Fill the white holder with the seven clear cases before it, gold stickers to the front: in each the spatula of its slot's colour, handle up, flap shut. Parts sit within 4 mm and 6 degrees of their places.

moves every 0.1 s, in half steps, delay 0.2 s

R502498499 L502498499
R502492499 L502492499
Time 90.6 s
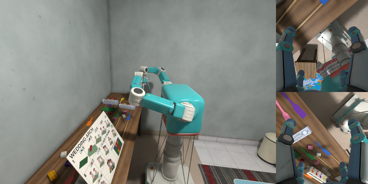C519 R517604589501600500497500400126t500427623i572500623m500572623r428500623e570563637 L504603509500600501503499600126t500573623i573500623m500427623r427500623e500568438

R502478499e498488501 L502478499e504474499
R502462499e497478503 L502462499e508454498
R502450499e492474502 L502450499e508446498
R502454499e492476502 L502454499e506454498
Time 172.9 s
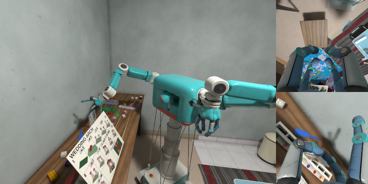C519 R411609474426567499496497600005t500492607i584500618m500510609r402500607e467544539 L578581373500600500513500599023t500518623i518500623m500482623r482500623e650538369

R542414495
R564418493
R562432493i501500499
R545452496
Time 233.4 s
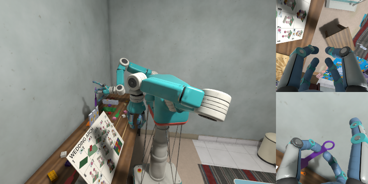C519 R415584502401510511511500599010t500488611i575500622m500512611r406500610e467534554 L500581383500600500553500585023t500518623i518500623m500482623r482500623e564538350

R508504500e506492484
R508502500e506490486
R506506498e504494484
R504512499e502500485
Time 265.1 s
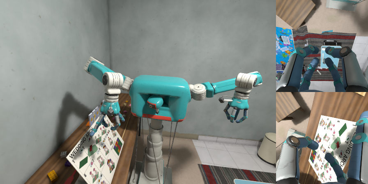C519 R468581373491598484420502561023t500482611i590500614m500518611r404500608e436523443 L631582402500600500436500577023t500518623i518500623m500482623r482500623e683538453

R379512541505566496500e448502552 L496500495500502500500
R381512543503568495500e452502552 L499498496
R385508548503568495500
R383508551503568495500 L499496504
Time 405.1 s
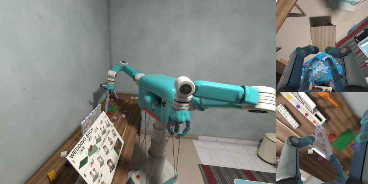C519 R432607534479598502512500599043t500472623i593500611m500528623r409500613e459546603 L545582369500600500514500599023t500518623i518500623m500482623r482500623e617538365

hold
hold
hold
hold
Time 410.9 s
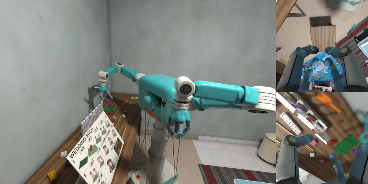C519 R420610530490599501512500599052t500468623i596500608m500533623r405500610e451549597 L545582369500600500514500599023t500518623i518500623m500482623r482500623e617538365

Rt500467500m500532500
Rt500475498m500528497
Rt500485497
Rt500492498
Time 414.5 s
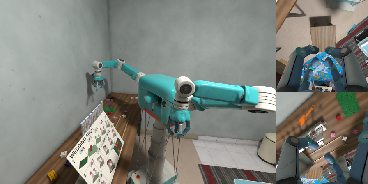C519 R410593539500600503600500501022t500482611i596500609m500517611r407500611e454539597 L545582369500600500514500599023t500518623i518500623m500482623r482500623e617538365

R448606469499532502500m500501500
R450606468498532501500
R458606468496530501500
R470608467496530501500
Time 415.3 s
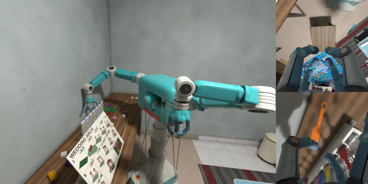C519 R392641524501600500590499456023t500482611i596500608m500518611r407500611e436555575 L545581369500600500514500599023t500518623i518500623m500482623r482500623e617538365

R504520493
R502502499
hold
hold
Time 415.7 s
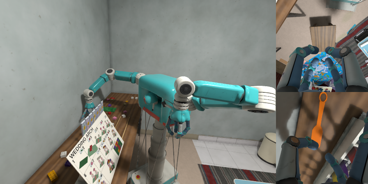C519 R392650521500600500586500449023t500482611i596500608m500518611r407500611e434562569 L545582369500600500514500599023t500518623i518500623m500482623r482500623e617538365

R493522498
R482548496
R478568496500502500500
R479572498
R487564499
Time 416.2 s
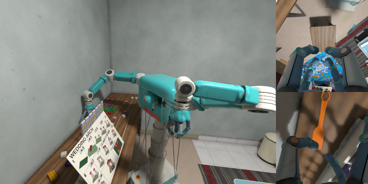C519 R390656521500600500586500449023t500482611i596500608m500518611r407500611e433565567 L545582369500600500514500599023t500518623i518500623m500482623r482500623e617538365

R496548499
R500530500
R500518500
R500506500
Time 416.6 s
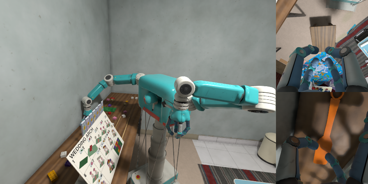C519 R387670520500600499585499448023t500482611i596500608m500518611r407500611e432576561 L545582369500600500514500599023t500518623i518500623m500482623r482500623e617538365

hold
hold
R517502508
R532502512t500499501m500501501
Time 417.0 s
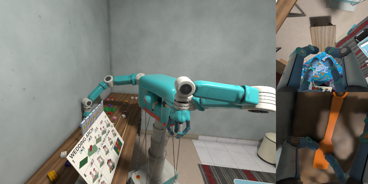C519 R387672520500600499585500448022t500482610i596500608m500518610r407500611e432577560 L545582369500600500514500599023t500518623i518500623m500482623r482500623e617538365

R540502516m500501502
R538502517
R526502512t500498502
Rm500502502
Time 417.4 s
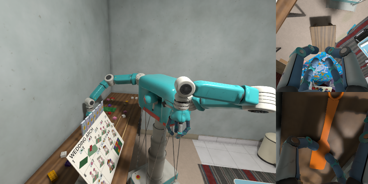C519 R393672522500600499585500448022t500482610i596500608m500517610r407500611e433575564 L545582369500600500514500599023t500518623i518500623m500482623r482500623e617538365

hold
hold
R503480503m500503502
R503462510500496500500t500498503
R496462540498484501500t500500501m500501500
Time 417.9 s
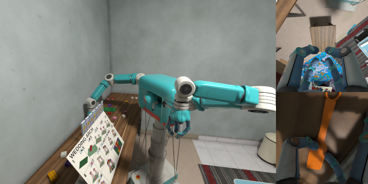C519 R395672523500600499585500448021t500482610i596500608m500517610r407500611e433574566 L545582369500600500514500599023t500518623i518500623m500482623r482500623e617538365

R493478572498470501500t500501499m500499499
R490494584499466502500
R491506573497470503500
R494518545498480501500
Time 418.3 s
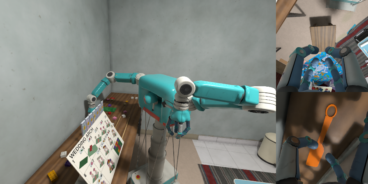C519 R394666531500600499591500459025t500481612i596500608m500519612r407500611e435569574 L545582369500600500514500599023t500518623i518500623m500482623r482500623e617538365

R497530519
R501528504500498500500
R500516500
R500506500
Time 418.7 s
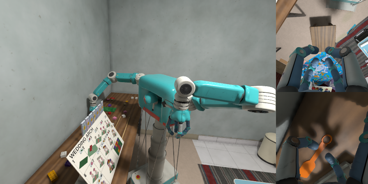C519 R393670542500600497596500473023t500482611i596500608m500518611r407500611e437571579 L545582369500600500514500599023t500518623i518500623m500482623r482500623e617538365

hold
hold
R504500501t500504500m500496500
R506500500
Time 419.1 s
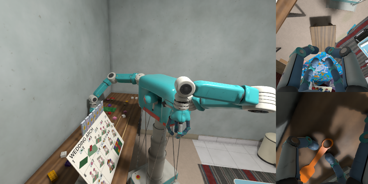C519 R393673542499600497596500473023t500482611i597500608m500518611r407500611e437573578 L545582369500600500514500599023t500518623i518500623m500482623r482500623e617538365

Rt500504500m500496500
Rt500504500m500496500
Rt500504501m500496501
Rt500504501m500496501
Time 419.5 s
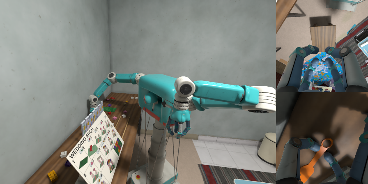C519 R393673542499600497596500473015t500486611i597500608m500514611r407500611e437573579 L545582369500600500514500599023t500518623i518500623m500482623r482500623e617538365

Rt500501499i499500501m500497498r497500497
R502498499t500503496i496500503m500492494r499500499
R501484498t500506493i495500504m500488490r502500502
R501466496502500499500t500507494i495500504r504500503e501472502
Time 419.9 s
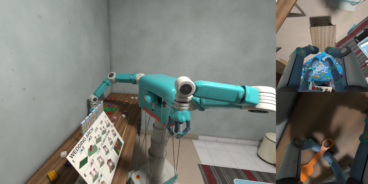C519 R393672542499600497596500473012t500488612i596500608m500513612r407500612e437573579 L545582369500600500514500599023t500518623i518500623m500482623r482500623e617538365

R504456493504496499500t500508495i495500504m500489493r505500504
R506452490510494499500i495500504r505500503
R508448483522488498500i495500504r505500503
R510444475536480494500i494500504
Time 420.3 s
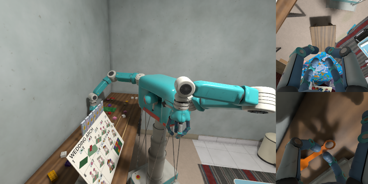C519 R394666541500600500597500475011t500488610i591500613m500512610r411500615e437568579 L545582369500600500514500599023t500518623i518500623m500482623r482500623e617538365

R509438471542476495500i494500504m500488492r505500503
R508432469544474494500i494500504r506500503
R508414469538478496500i494500503
R504392470528480496500i494500503r504500502
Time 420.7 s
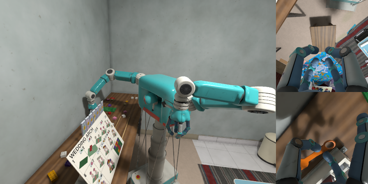C519 R395653536501597526600502490010t500488611i585500617m500512611r417500618e434562571 L545582368500600500514500599023t500518623i518500623m500482623r482500623e617538365

R502378485518468499500i495500503r504500502
R501372502513454501500i495500502r504500502e518428522
R501370512509446502500e528426540
R502370514507444502500e532436549
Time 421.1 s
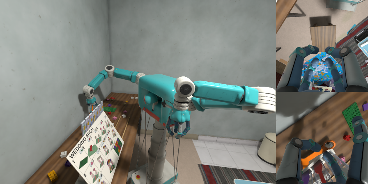C519 R395630531494590544599500513010t500488611i579500621m500512611r422500621e433552563 L545582368500600500514500599023t500518623i518500623m500482623r482500623e617538365

R501370510507444502500e535446551
R501370504505442505500e538448548
R503372497505442505500
R508378490505444505500
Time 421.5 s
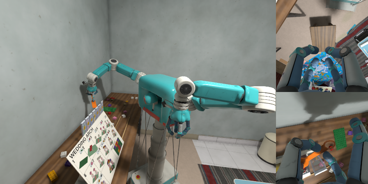C519 R394601533474587541585501553010t500488611i575500622m500512611r424500622e440538573 L545582369500600500514500599023t500518623i518500623m500482623r482500623e617538365

R517398472505444505500
R531422452505446505500
R547452429504448505500
R561474413502448506500
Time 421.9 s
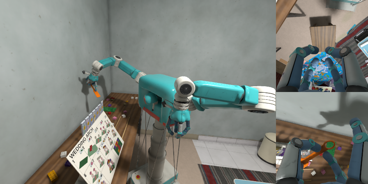C519 R397578529455585529555501583010t500488611i575500622m500512611r424500622e447530581 L545582369500600500514500599023t500518623i518500623m500482623r482500623e617538365

R571490402502450506500e497478466
R574498399502452506500e494476454
R578500398502452506500e492478446
R580500399499454504500e490480441
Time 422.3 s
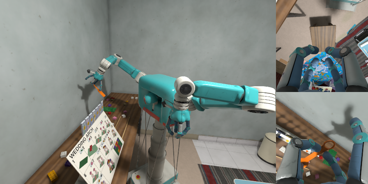C519 R410573509444582511519501598010t500488611i575500622m500512611r424500622e448526577 L545582369500600500514500599023t500518623i518500623m500482623r482500623e617538365

R579500404499458504500e491482436
R576500407499460504500e494482433
R562500425499466502500
R544498449499476502500
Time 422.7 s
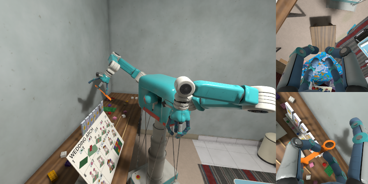C519 R426573486440580491486500599010t500488611i575500622m500512611r425500622e446521564 L545582369500600500514500599023t500518623i518500623m500482623r482500623e617538365

R522498475500488500500
R508498492500496500500
hold
hold
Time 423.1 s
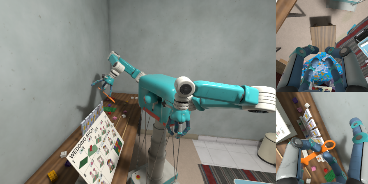C519 R434573476441579482471500596010t500488611i575500622m500512611r425500622e445519554 L545582369500600500514500599023t500518623i518500623m500482623r482500623e617538365

B500500499
B500500492
B500500478
R501496504 L501498502 B500500461
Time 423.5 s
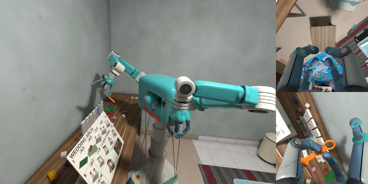C519 R434573476441579482471500596010t500488611i575500622m500512611r425500622e445519554 L545582369500600500514500599023t500518623i518500623m500482623r482500623e617538365

B500499447
R499498502 L496498501 B500498438
B500497431
R501498502 B500495430
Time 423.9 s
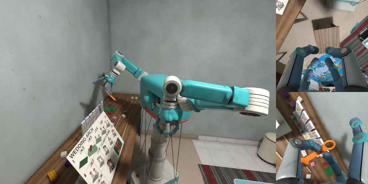C519 R434573490439579489483500598010t500488611i575500622m500512611r425500622e452519564 L531582370500600500525500597023t500518623i518500623m500482623r482500623e604538358

B500493433
B500491439
B500490448
R499498498 B499488463
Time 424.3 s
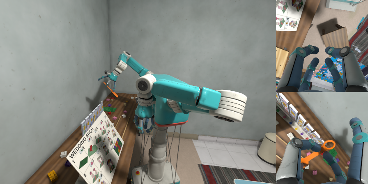C519 R436573513438579502503500600010t500488611i575500622m500512611r425500622e469519582 L506582375500600500544500590023t500518623i518500623m500482623r482500623e576538349

B498487481
L504498499
R503496497 L508496498
R504496499
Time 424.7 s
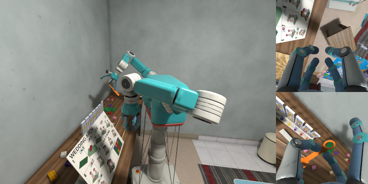C519 R437574523439579508512500599010t500488611i575500622m500512611r425500622e479519590 L494582379500600500553500585023t500518623i518500623m500482623r482500623e558538346

hold
hold
R504516499 B500500500
R508532498
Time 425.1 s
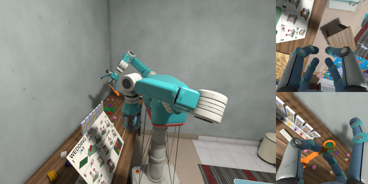C519 R437573523439579508513500599010t500488611i575500622m500512611r425500622e479519590 L495582379500600500553500585023t500518623i518500623m500482623r482500623e559538346

R501526498
R504506499
hold
hold
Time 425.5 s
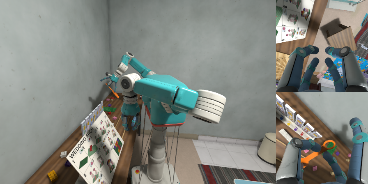C519 R437578522439579508512500599010t500488611i575500622m500512611r425500622e477521589 L494582379500600500553500585023t500518623i518500623m500482623r482500623e558538346

Rr494500497
Rr492500496
R502496501r492500496
Rr492500495
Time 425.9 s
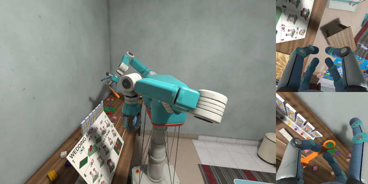C519 R438578522439579508512500599010t500488611i575500622m500512611r423500621e477521589 L495582379500600500553500585023t500518623i518500623m500482623r482500623e559538346

Rr493500495
Rr493500495
Rr493500495
Rr493500494
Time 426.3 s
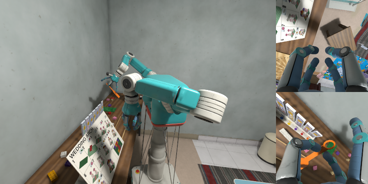C519 R438578522439579508512500599010t500488611i575500622m500512611r414500616e477521589 L495582379500600500553500585023t500518623i518500623m500482623r482500623e559538346

hold
hold
R491498505501502512500
R478500510504502528500
